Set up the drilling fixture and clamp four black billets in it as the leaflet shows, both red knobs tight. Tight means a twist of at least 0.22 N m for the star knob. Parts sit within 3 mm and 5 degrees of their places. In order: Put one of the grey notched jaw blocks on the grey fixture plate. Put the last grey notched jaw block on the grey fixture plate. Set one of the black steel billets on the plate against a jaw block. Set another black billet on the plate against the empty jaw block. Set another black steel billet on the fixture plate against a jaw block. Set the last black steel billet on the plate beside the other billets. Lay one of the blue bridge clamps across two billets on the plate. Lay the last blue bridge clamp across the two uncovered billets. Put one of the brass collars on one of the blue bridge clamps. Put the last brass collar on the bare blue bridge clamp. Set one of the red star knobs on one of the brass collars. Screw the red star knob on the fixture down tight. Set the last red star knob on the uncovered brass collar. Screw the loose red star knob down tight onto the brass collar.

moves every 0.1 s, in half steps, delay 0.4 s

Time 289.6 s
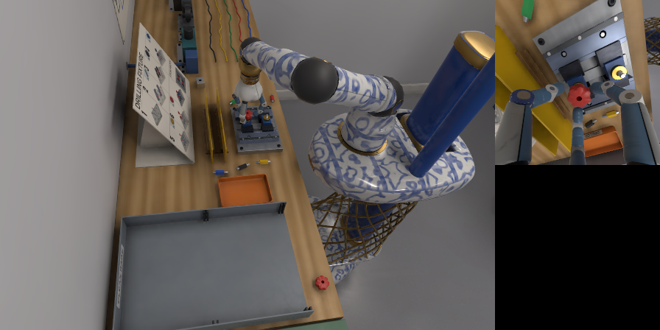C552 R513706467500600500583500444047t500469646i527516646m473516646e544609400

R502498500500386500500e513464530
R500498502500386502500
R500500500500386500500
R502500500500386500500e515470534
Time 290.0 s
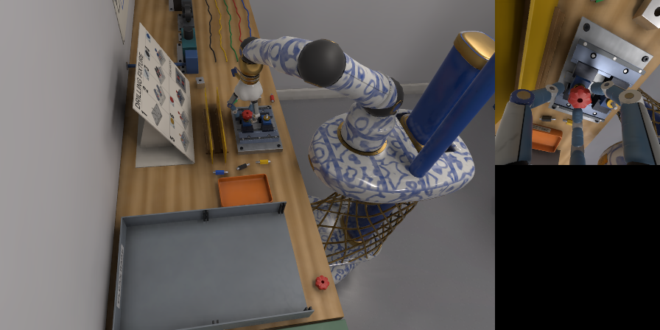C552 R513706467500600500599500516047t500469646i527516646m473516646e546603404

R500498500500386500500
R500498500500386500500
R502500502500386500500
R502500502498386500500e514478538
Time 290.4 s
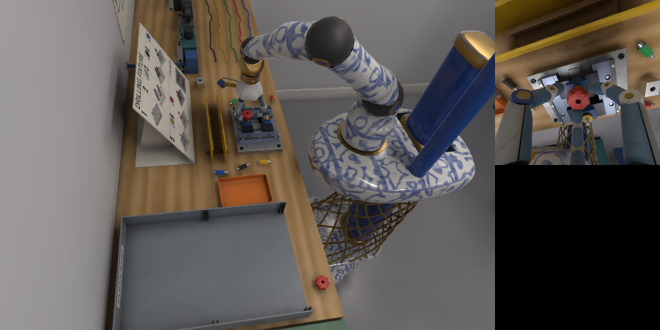C552 R513706467500600500541500591047t500469646i527516646m473516646e550594413

R500498500498386500500
R500498500500386500500
R502500502500388500500
R502500500500388500500
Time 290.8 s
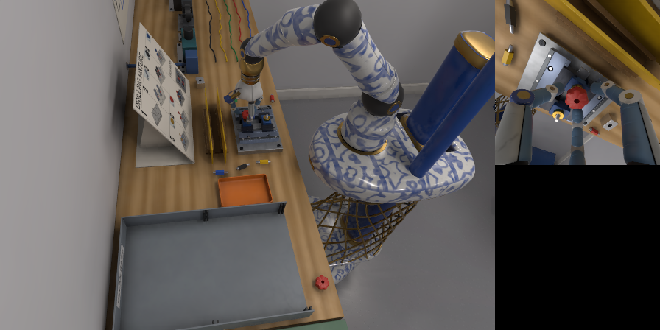C552 R513706467500600500457500590047t500469646i527516646m473516646e553588422

R500500500500386500500
R500498500498386500500e511492529
R500498500498388500500
R502500500500386500500
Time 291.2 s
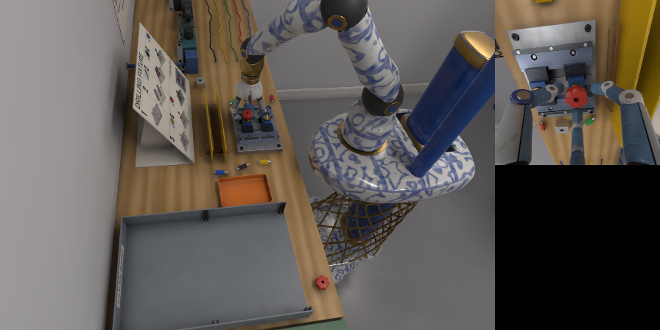C552 R513705467500600500403500525047t500469646i527516646m473516646e556584431

R502500502500386500500
R500500502500386500500
R500500500500386500500
R500498500500412500500
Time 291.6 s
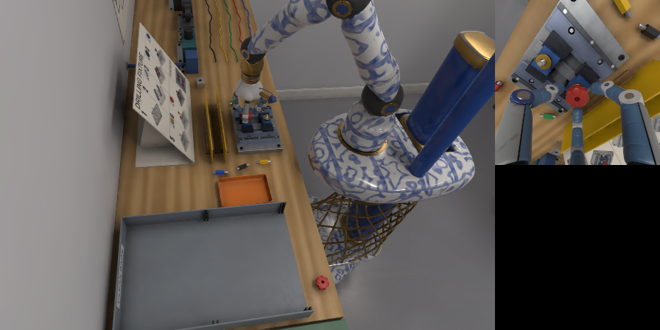C552 R513705467500600500419500442047t500469646i527516646m473516646e559582437

R500498500500460500500
R500500500
R500500500500500500500
hold
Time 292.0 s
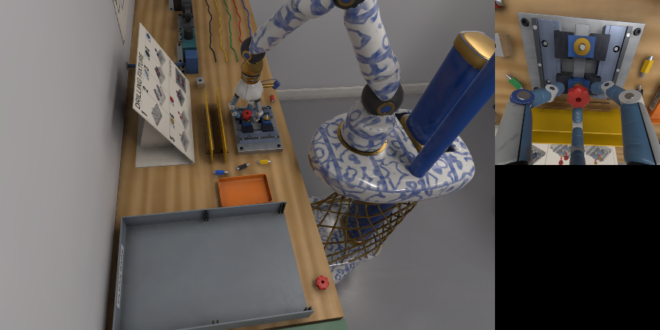C552 R513705467500600500482500402047t500469646i527516646m473516646e561581443

hold
Rt500505500i496497500m505497500
Rt500511500i491495500m509495500
Rt500512500i490494500m510494500
Rt500502499i498499499m503498499
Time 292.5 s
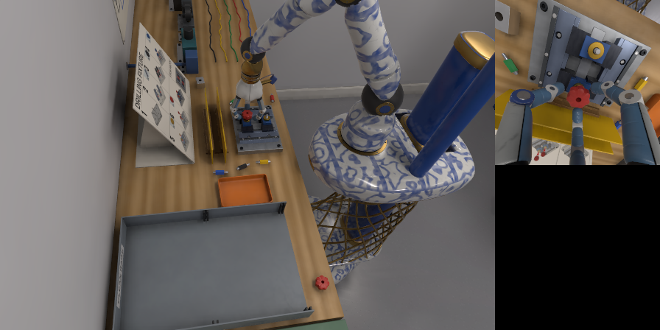C552 R513705467500600500500500400047t500469646i527516646m473516646e561581444

Rt500506497i490494495m511494495
Rt500514492i480489489m520489488
Rt500519491i475486486m525486485
Rt500518491i475487486
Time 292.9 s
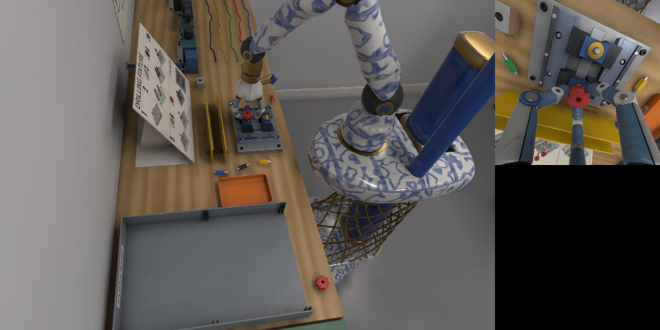C552 R513705467500600500500500400032t500477647i522513647m479512647e561581444

R502498500500526500500i475486485m524486485
R502498500500572500500t500518491i474486485m525486485e492502477
R500498500500602500500i474486484m526486484
R500498498500610500500t500519490i473486483m527486483
R500498498500612500500
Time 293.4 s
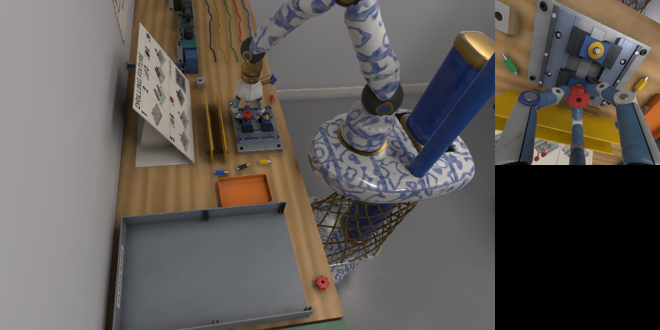C552 R513705467500600500497500400029t500479645i521512646m480511646e561581444

R500498498500612500500
R498498500500614500500e486510462
R498498500500612500500
R498498498500612500500
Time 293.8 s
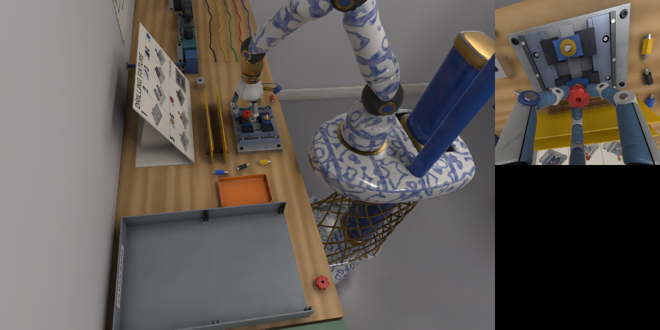C552 R513705467500600500430500429029t500479645i521511645m481511646e559582438

R498498500500612500500
R496498500500612500500
R496498500502612500500e486520458
R496498500502612500500i474487485
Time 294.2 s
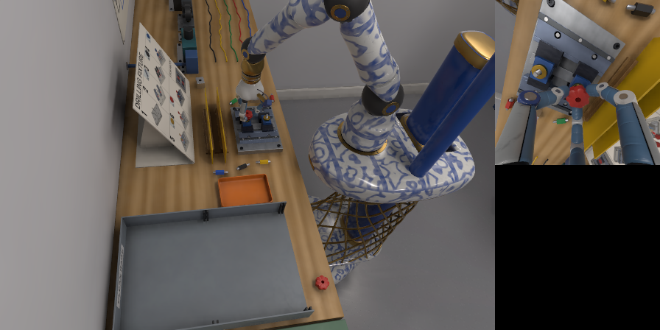C552 R513706467500600500400500507029t500478645i521511645m480510646e556584430

R496498500500612500500
R496498500500612500500
R496498500500612500500e482528458
R498498502500612500500
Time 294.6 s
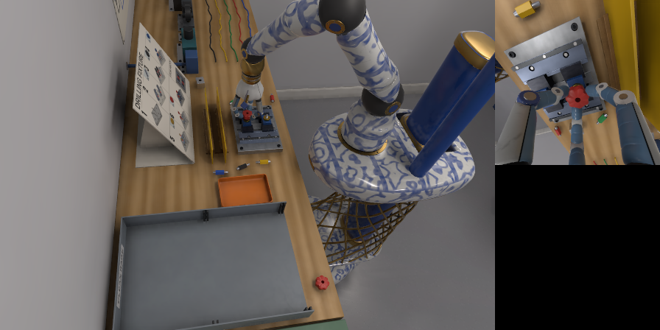C552 R514706467500600500432500573029t500478645i520511645m480510646e554587424

R498498502502612500500
R498498502502612500500
R498498502500612500500e484536462
R498498502500612500500i476485485m528487483
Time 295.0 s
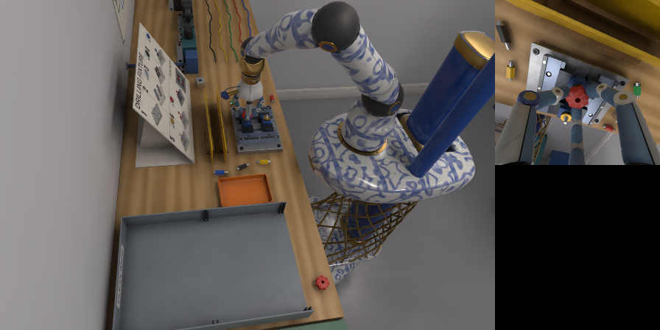C552 R513706467500600500522500598029t500478645i519512645m480510646e549594413

R498498500500612500500
R498498500500614500500
R498498502500614498500e487538468
R500496500500612498500
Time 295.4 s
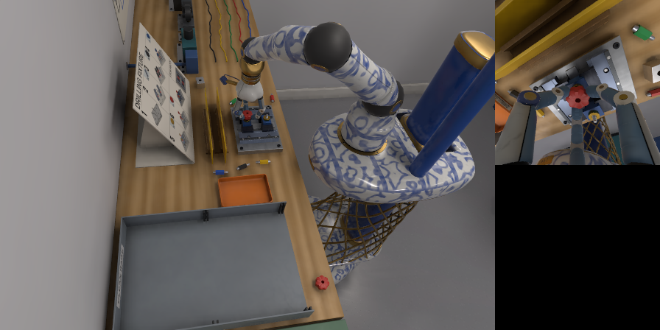C552 R513706467500600500588500548029t500479645i519512645m480511646e546602406

R500498500500612500500i473485484
R500498500500586500500e492528483
R500496500500540500500
R500498500500510500500
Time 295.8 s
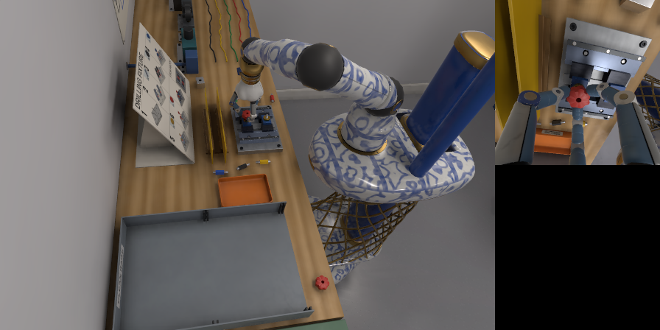C552 R513706467500600500593500464029t500479645i521512646m481512646e544609400

hold
Ri471487483m525485483
Rt500510496i485493493m514492493
Rt500501500i500499500m501500500
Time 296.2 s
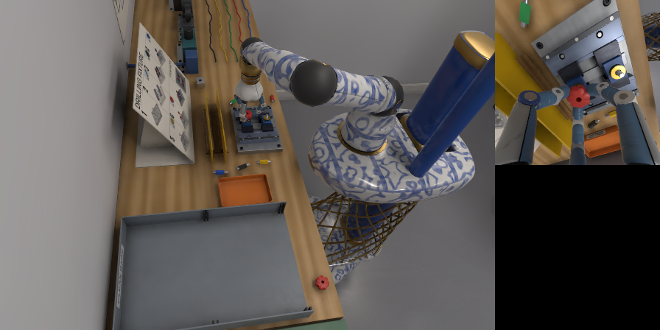C552 R513706467500600500564500424029t500479645i522511646m482512646e542613398

Rt500499500i501500500m500501500
Rt500499500i501500500m499501500
Rt500498499i501501499m499501499
Ri501501500m498501500
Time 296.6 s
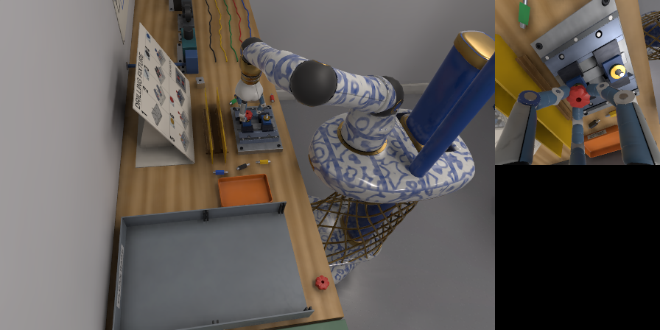C552 R513706467500600500565500424031t500478646i523512646m481512646e542613398

Rt500494500i504503500m495503500
Rt500494501m495503500
Ri502502500m495502500
Rm497501501
R500498500500476500500t500499501
R500498500500430500500t500499501
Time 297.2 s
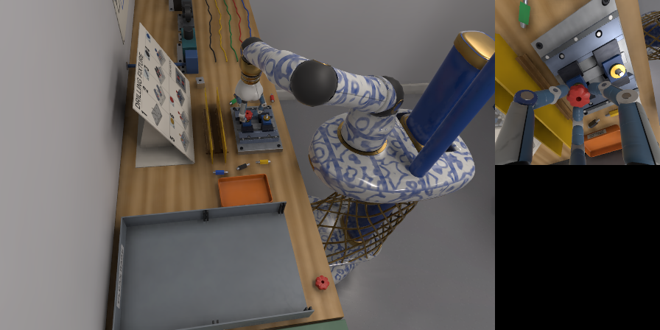C552 R513706467500600500565500424038t500474645i525513646m478514646e543613398

R500500502500398500500e508470519
R502500500500388500500
R500498500500388500500
R500498502500388500500e513466526
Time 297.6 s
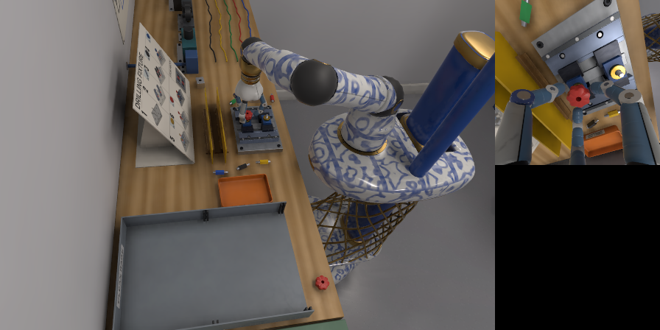C552 R513706467500600500575500434047t500469646i527515646m473516647e543610399

R500500502500386502500
R500500500500386502500
R502498500500388500500e513468530
R502498500500388500500
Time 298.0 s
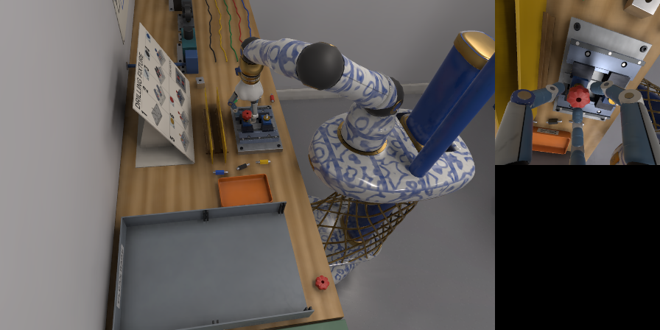C552 R513706467500600500599500512047t500469647i527515646m473516647e546603405

R500500500500388500500
R500500500500390500500
R500498500500390500500e515474534
R502498500500388500500
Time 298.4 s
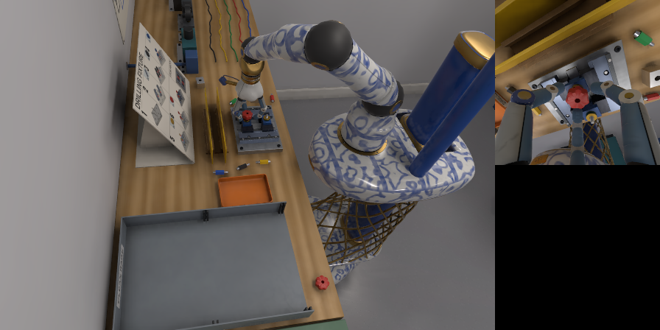C552 R513706467500600500555500584047t500469647i527515646m473516647e549595412

R502500502500388500500
R500500502498388500500
R500500500498388500500e514484536
R500500500500388500500
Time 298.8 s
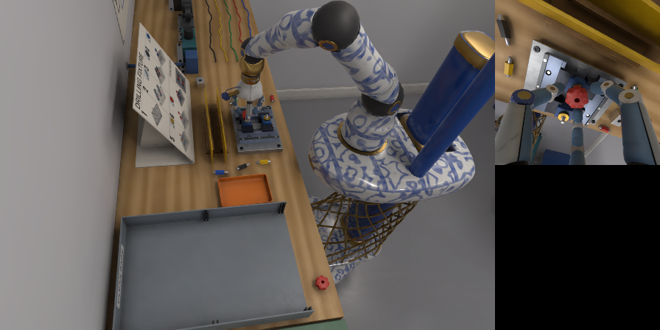C552 R513706467500600500473500596047t500469647i527515646m473516647e552589420

R502498500500388500500
R502498502500388500500
R500500500498388500500
R500500500498388500500e509492529
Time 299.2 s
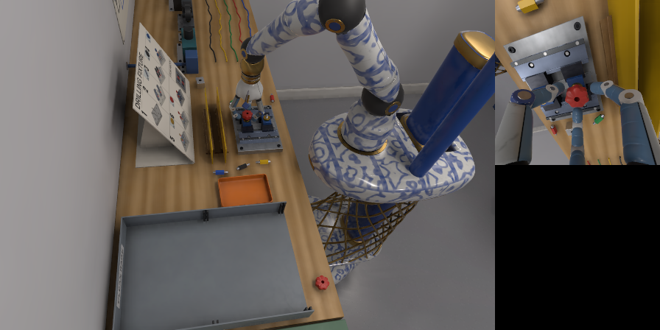C552 R513706467500600500409500542047t500469647i527515646m473516647e555585428

R500500500500388500500
R502500500500388500500
R502500500500388500500
R500500500500390500500
